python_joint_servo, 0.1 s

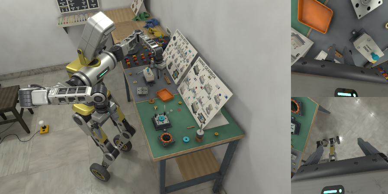R joints -19 127 34 105 -54 89 -147, 380 -309 293, 0 0 -100, 0 -100 0, 110. L joints 99 96 -98 130 -94 91 -71, 296 383 112, 3 5 -100, -96 26 -2, 24. Torso joints 389. Base. Camera 890 -757 1055, -40 63 -67, 86 50 -5
right.servo_j([-0.340, 2.224, 0.599, 1.840, -0.937, 1.559, -2.568])
right.gripper.move(0.110)
left.servo_j([1.729, 1.668, -1.716, 2.275, -1.636, 1.590, -1.231])
left.gripper.move(0.024)
torso.move(0.389)
base.move(0.000, 0.000, 0.000)

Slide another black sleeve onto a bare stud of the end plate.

right.servo_j([-0.341, 2.224, 0.598, 1.842, -0.939, 1.557, -2.567])
left.servo_j([1.779, 1.862, -1.775, 2.229, -1.650, 1.594, -1.414])
